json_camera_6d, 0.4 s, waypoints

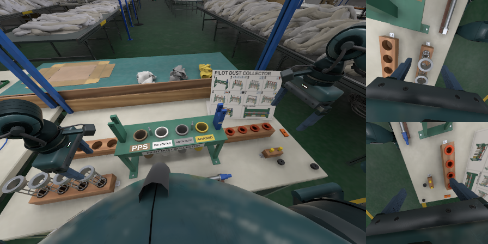R 351 -28 410, 0 67 74, -16 -73 66, 110. L -320 132 394, 0 66 75, 16 74 -65, 75. Base. Head -10 48. Camera 617, 0 -67 -75
{"right": {"position": [0.351, -0.028, 0.410], "rotation": [-0.986, 0.119, -0.113, -0.164, -0.732, 0.661], "gripper": 0.110}, "left": {"position": [-0.320, 0.132, 0.394], "rotation": [0.987, -0.125, 0.106, 0.163, 0.739, -0.654], "gripper": 0.075}, "base": [0.000, 0.000, 0.000], "head": [-0.167, 0.842]}

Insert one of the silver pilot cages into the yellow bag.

{"right": {"position": [0.352, -0.027, 0.411], "rotation": [-0.986, 0.120, -0.112, -0.164, -0.732, 0.661], "gripper": 0.110}, "left": {"position": [-0.352, 0.149, 0.401], "rotation": [0.987, -0.121, 0.111, 0.164, 0.739, -0.654], "gripper": 0.075}, "base": [0.000, 0.000, 0.000], "head": [-0.167, 0.842]}
